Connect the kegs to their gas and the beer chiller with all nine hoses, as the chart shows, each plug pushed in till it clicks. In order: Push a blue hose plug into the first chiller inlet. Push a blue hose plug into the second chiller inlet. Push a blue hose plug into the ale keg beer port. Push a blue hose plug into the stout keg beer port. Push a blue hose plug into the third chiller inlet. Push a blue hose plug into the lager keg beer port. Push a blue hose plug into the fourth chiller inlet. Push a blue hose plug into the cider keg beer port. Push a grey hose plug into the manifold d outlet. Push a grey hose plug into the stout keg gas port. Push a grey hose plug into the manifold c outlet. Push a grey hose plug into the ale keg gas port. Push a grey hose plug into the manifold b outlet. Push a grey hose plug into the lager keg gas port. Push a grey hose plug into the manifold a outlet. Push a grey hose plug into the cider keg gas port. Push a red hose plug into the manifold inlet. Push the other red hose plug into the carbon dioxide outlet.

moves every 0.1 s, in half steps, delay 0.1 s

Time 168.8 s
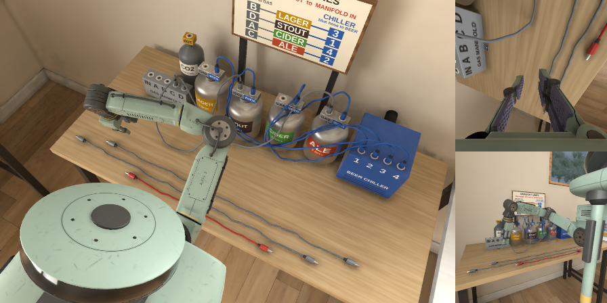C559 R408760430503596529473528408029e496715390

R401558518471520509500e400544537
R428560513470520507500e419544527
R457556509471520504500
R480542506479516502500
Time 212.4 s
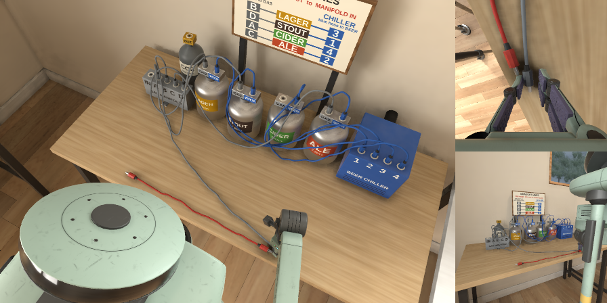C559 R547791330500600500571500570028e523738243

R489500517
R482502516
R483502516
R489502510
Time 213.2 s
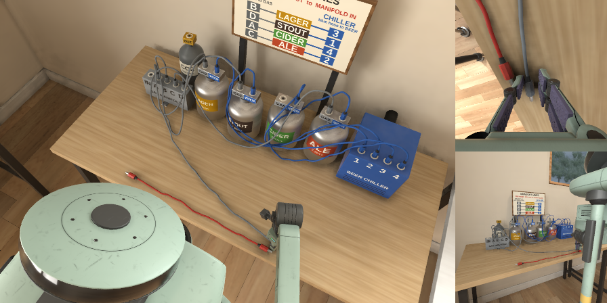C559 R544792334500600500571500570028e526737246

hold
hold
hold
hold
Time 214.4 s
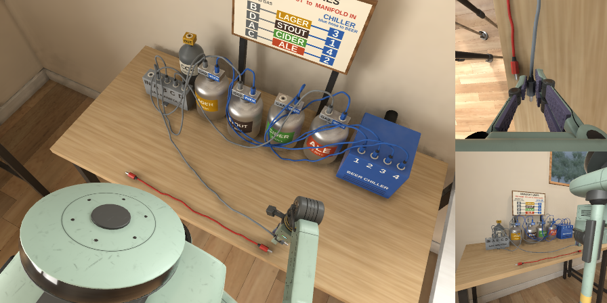C559 R543778337472596504549511586015e531731252

R484420551513506563500e539496549
R482420557511516564500e539514548
R482424561506524563500e535516545
R486426564503530562500e525514534
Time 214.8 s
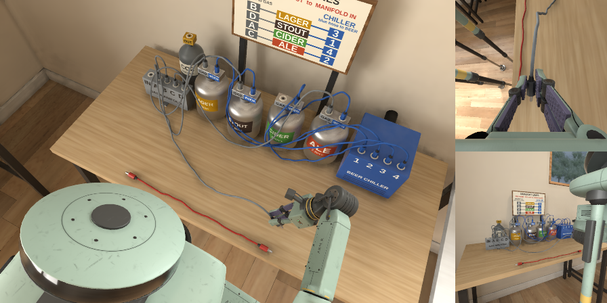C559 R540764347438577513546522586015e537731259

R490426571502536560500
R493430576503540553500
R495430586508546545500
R498436591512552539500
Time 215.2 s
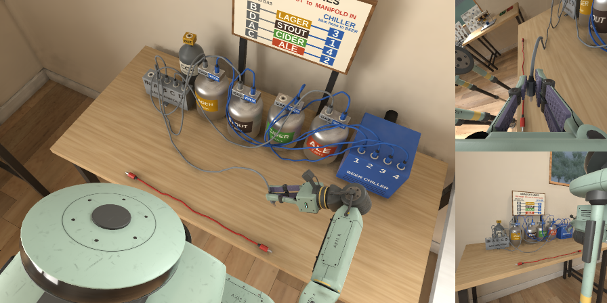C559 R537749361418547531552540575015e541734265

R502444594517558527500e482514471
R505452597521562518500e478512462
R507462596524564508500e474514459
R509468595528564501500e477516465
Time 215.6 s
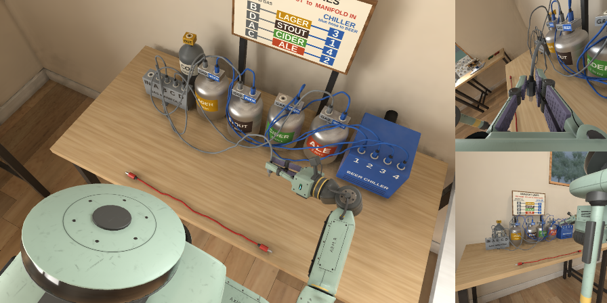C559 R538735383432524569571544554015e538737260

R512478591530562493500
R513476590535562489500
R512484584535562484500
R511486582535560481500
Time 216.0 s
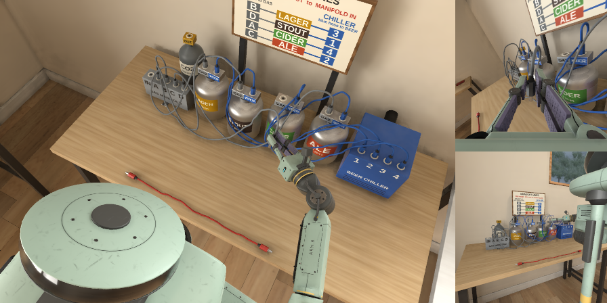C559 R540731402468508594591531528015e536740258

R512488579534558478500
R515488580533558476500
R515488585525560475500e549432603
R518486590517560477500e551410636
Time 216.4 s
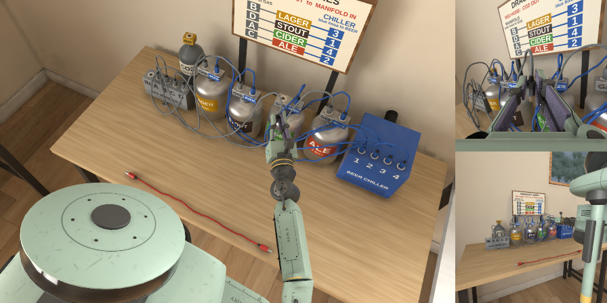C559 R543728419508487599599513494015e544733271

R522490590498554483500e532380646
R523490587483544489500e508378640
R523492574473530496500e491402608
R520498560471518501500e487432575
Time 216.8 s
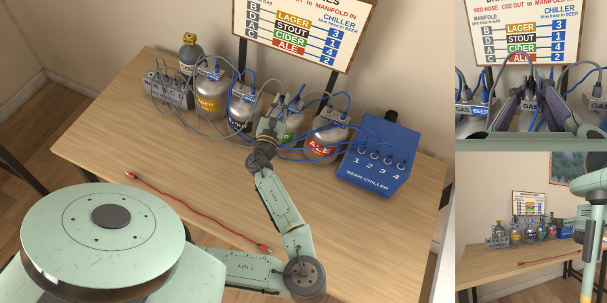C559 R548726437539488591592500461015e547712298

R513500534481508503500e490462537
Re494484514
hold
hold
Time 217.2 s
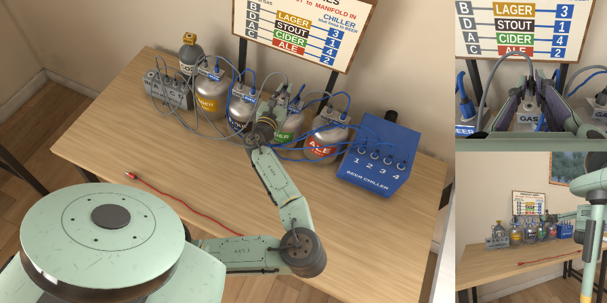C559 R550726443544499590590497456015e546707302

hold
hold
R497508499505500502500e513528502
R497514499508500503500e521554505
R497516499508500503500e522558502
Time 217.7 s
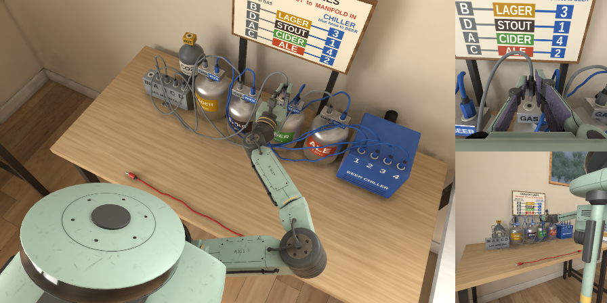C559 R550727443544497590590498456015e548712302

R498512501e514542502
R498514501500500500500e508526503
R498520501
R500528500498500501500
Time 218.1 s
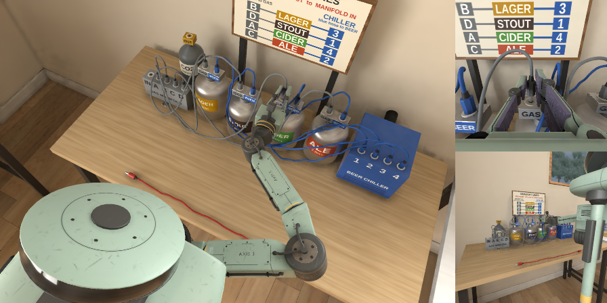C559 R549729443544495590590500456015e550718303

R499536498495500503500
R497536499493500504500
R497534499491500505500
R499536498
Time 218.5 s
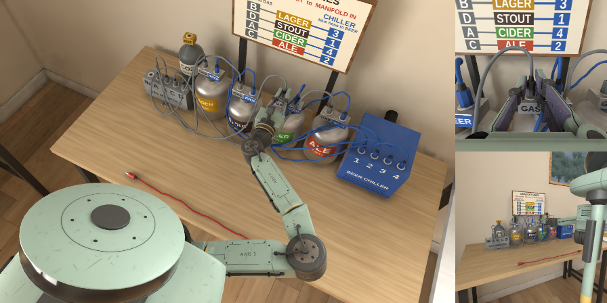C559 R549732443544494589590499456015e551721304

R499532498
hold
R500530500
R500522500494500505500
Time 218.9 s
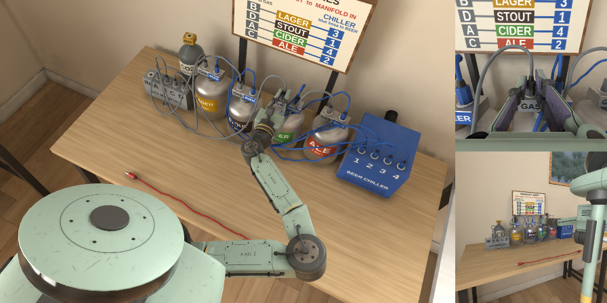C559 R549733443544494589590498456015e551722304

R500512500496500505500
R500506500499500503500
R499500498
R500498500
hold
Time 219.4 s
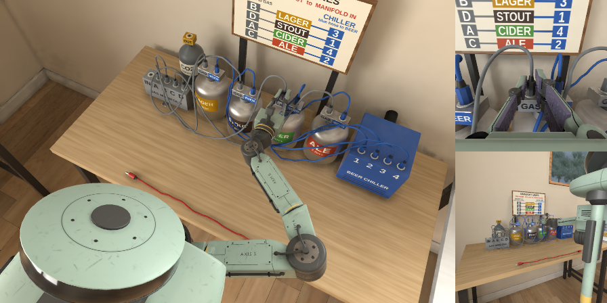C559 R549733443544495589590499456015e551722303

hold
hold
R499498498501500502513
hold
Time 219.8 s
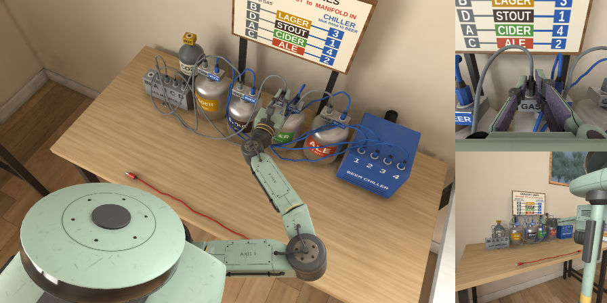C559 R549733443544495589590499456015e551721303

hold
R500502500
R497502495
R483500468
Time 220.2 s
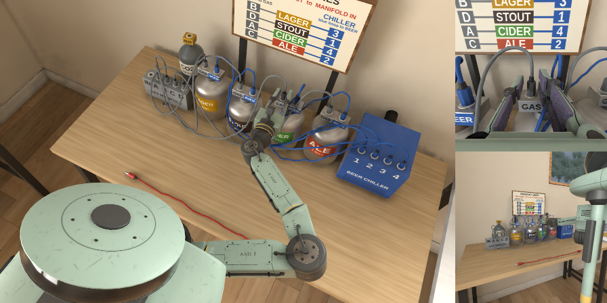C559 R549733443544495589590500456028e551721303

R466496439500504504500
R451494424496518522500
R445498430493530542500
R442504442493536556500e502488538
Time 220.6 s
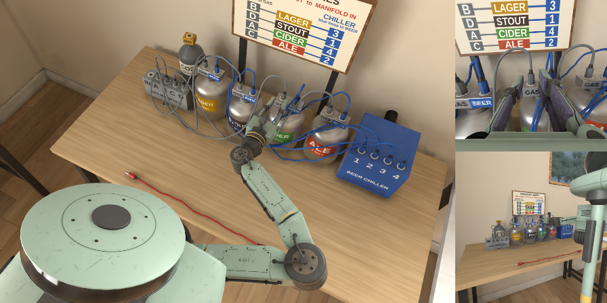C559 R540732429554505584583512446029e548715298

R442508454492536563500e510508558
R431512459490532566500
R419512461491526565500
R403516461491522565500e499494571
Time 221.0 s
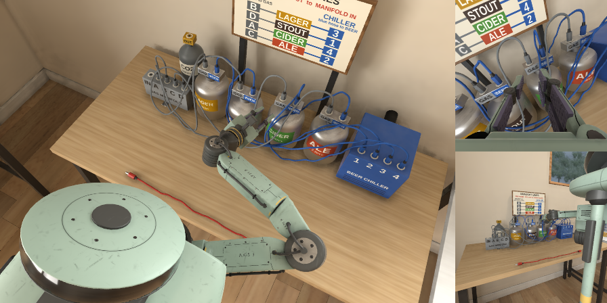C559 R529734421562532572561537430029e549716306

R398518465492518563500e494484562
R388520468494514562500e492490563
R382522469495510559500e494504566
R374524471493506556500
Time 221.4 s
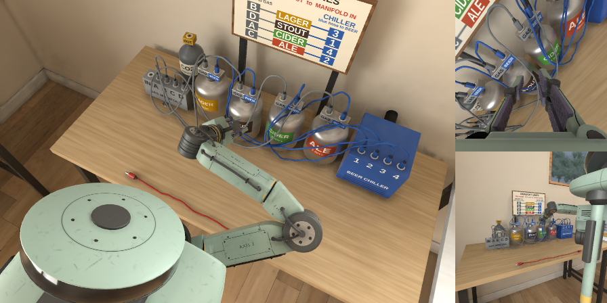C559 R504738412546563563528557423029e548715322

R373524474491504552500
R367526475490504550500
R365528476488504547500e472494585
R364530477485506544500e463486589
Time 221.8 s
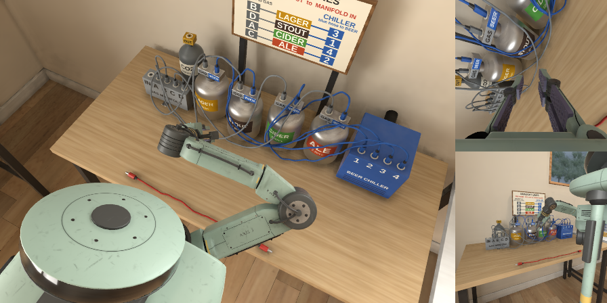C559 R481743407527577558508558419029e546716334

R364530479482506539500e458486592
R364532479478506536500e448488595
R363536479476508535500e439488595
R368538481474512532500e433502601
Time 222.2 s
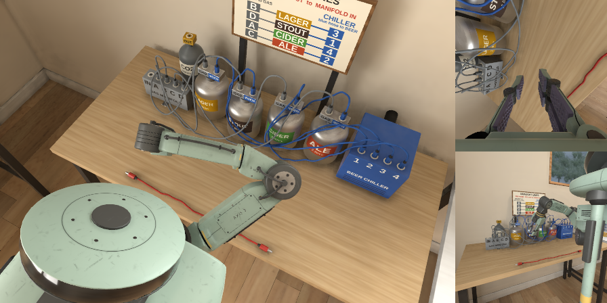C559 R454749403508588547490547412029e537713353

R365542483470514529500e421512607
R369550487467516524500
R375556489465522519500
R397564493464526510500
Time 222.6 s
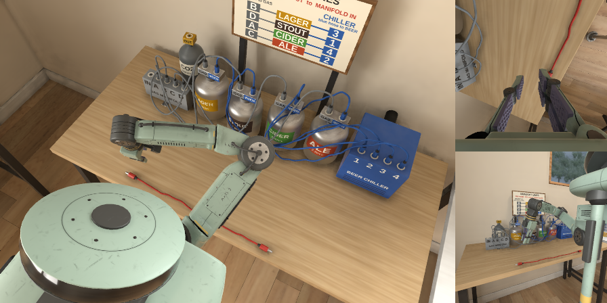C559 R427758399495596527473525407029e521713373

R417570496465530502500
R447566498470528498500
R470556498477524494500e457516529
R488534499486514496500
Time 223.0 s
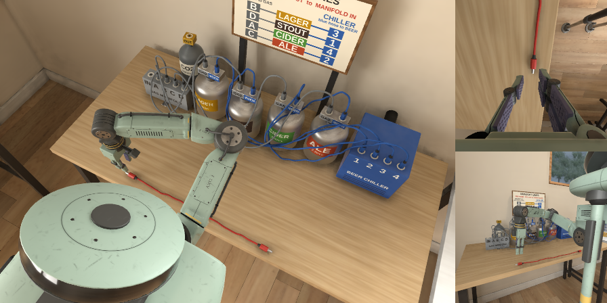C559 R412772398498600504455503411029e504717387

R496512500495506498500
hold
R502500499
R504504498
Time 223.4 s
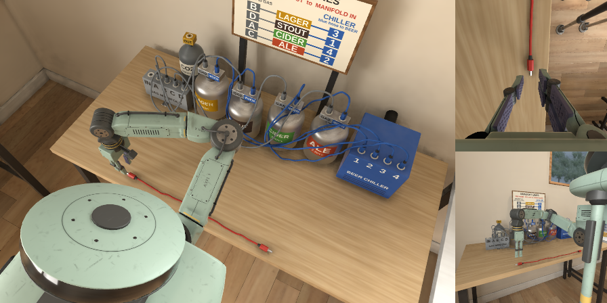C559 R411775398500600500450500413029e501718389

R516518492
R529534487
R529548487
R522554491
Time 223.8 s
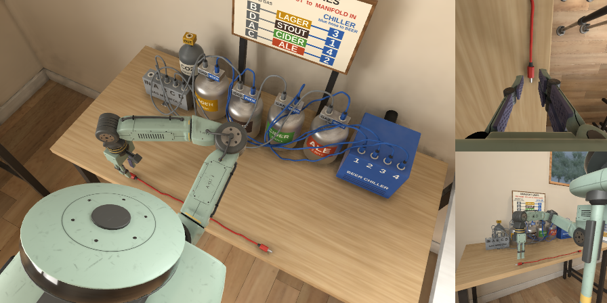C559 R416781396500600500451500413029e506722388

R512550493e512518498
R505542497
R502532499
R499524498
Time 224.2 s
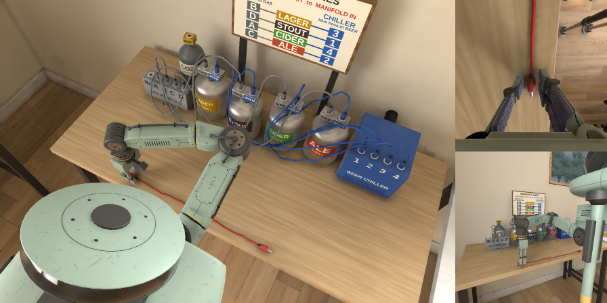C559 R418790395500600500451500413029e508725388

R500512500
hold
hold
R500500500500500500472
hold
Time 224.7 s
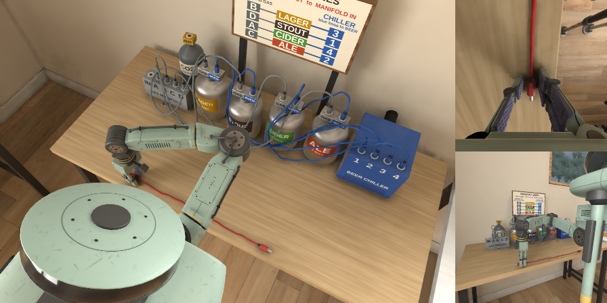C559 R418792395500600500451500413029e508726388

hold
hold
hold
hold
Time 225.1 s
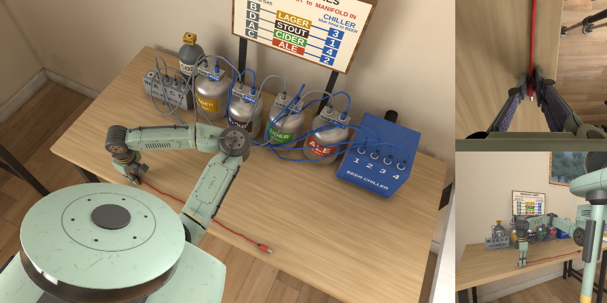C559 R418792395500600500451500413016e508726388

hold
hold
hold
hold
R498472505502482499500
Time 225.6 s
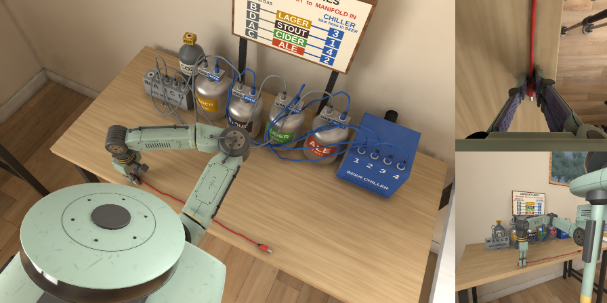C559 R418792395500600500451500413015e508726388

R498442513504462495500
R493422529505446493500
R487420548509438491500e471464506
R482424568513436491500e468466508
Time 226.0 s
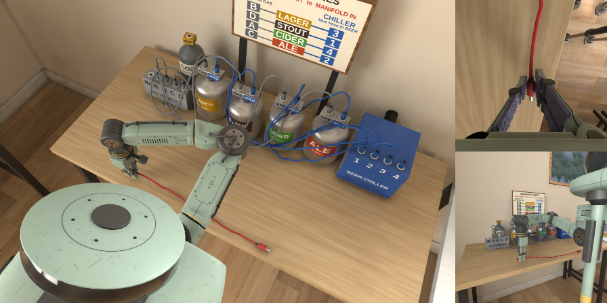C559 R417780400502600504477504403015e504721388

R482434582517438493500e470472507
R480444596520440492500e471480509
R481454605524442490500e471484509
R480462612527446488500e468484508
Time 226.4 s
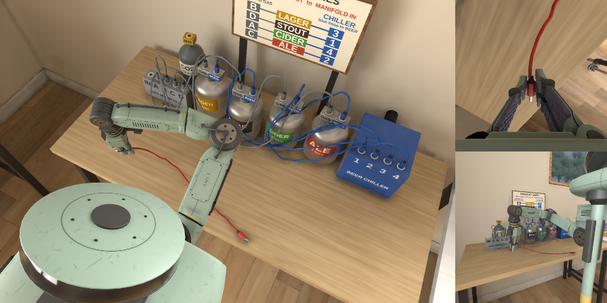C559 R413767417504599517521515403015e498717390

R484468619531450486500e473484505
R485476623536454483500e473486505
R489480625540458481500e478490505
R492486626542462476500e471490506
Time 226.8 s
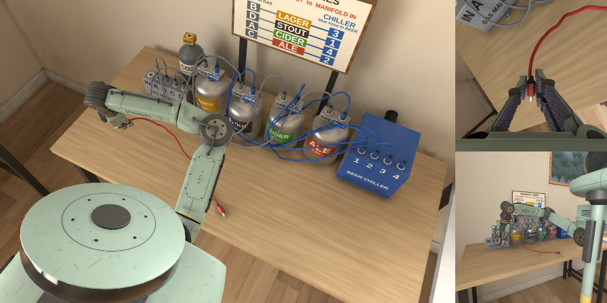C559 R410761438505594535551528419015e493714391

R495488624543468471500e470492507
R500492620546476467500e465514516
R507494616548482461500e464518517
R512500609549488456500e456508514
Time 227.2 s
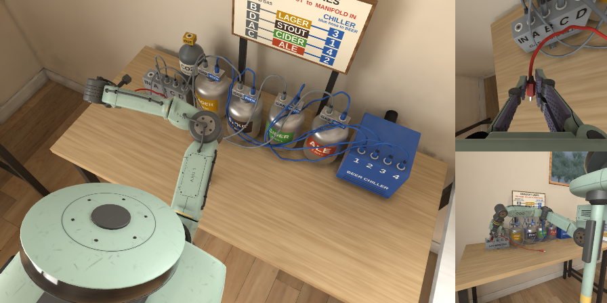C559 R409758467512575565576535445015e484715394

R517498602550494449500e447498510
R523496587549498447500
R529496577546500446500
R535498567544500445500
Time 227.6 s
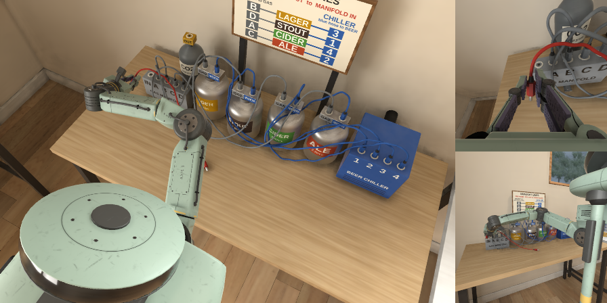C559 R412758485529547584587524457015e475715396

R537500557539502450500
R541502548531502461500
R541502539520502474500e493514504
R528504524509500486500e498504501
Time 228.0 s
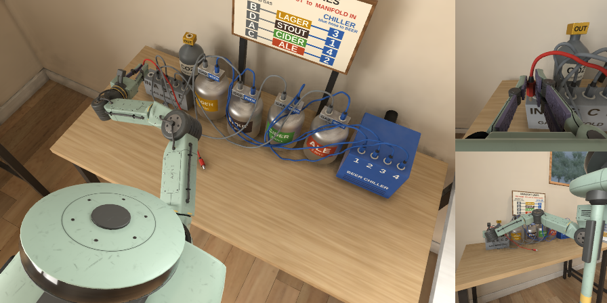C559 R421757498541508591591503459015e468720398

hold
R500500500
hold
hold
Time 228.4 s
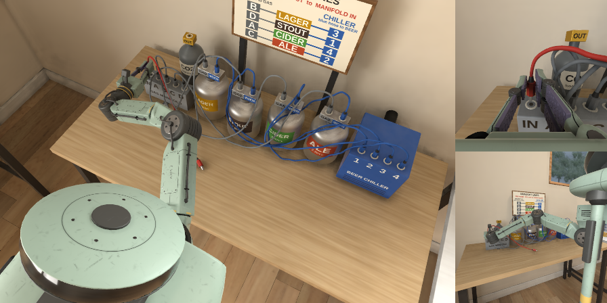C559 R423757500541504591591500459015e468720398

hold
hold
hold
hold
